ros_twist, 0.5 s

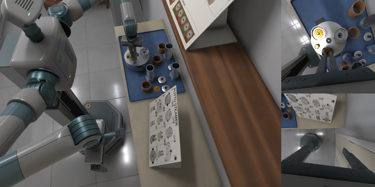R 370 -475 474, 0 0 -100, 0 -100 0, 128. L 454 234 168, 0 0 -100, 99 -13 0, 11. Base. Camera 531 -618 1209, -3 47 -88, 100 -1 -4

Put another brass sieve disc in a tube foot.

right_twist: {linear: {x: 0.000, y: 0.000, z: 0.000}, angular: {x: 0.00, y: 0.00, z: 0.00}}
right_gripper: {position: 0.128}
left_twist: {linear: {x: 0.000, y: -0.001, z: -0.022}, angular: {x: 0.00, y: 0.00, z: 0.00}}
left_gripper: {position: 0.000}
cmd_vel: {linear: {x: 0.000, y: 0.000}, angular: {z: 0.000}}
